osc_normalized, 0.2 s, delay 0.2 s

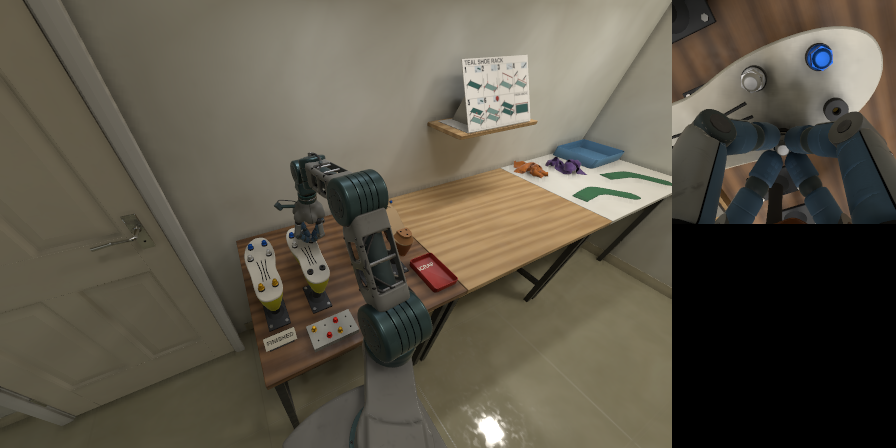R 652 -36 201, 0 0 -100, 41 -91 0, 14, tips 0 -18 155, 14 0 154, 0 15 154, -15 0 154. Base. Camera 19 130 795, 71 -30 -64, -39 -92 0

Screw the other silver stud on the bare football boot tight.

[0.000, 0.000, 0.001, 0.000, 0.000, -0.006, 0.63, 0.000, -0.042, 0.010, 0.058, -0.003, 0.016, 0.000, 0.057, 0.016, -0.051, 0.000, 0.015, 0.000, 0.000, 0.000]
